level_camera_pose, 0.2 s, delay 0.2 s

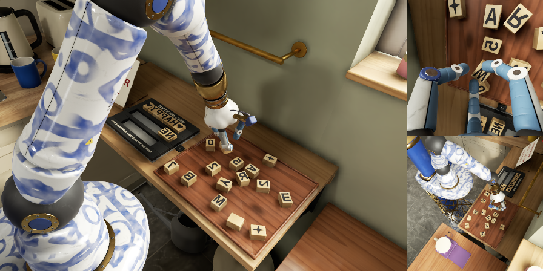R 96 530 604, 31 94 14, -87 34 -35, 27, tips 0 -20 144, 20 9 146, -21 10 146. Base. Camera 605, 3 65 76, 100 -4 0
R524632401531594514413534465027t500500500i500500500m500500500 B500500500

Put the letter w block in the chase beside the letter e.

R520631403530595511409532472012i493498497m507499498
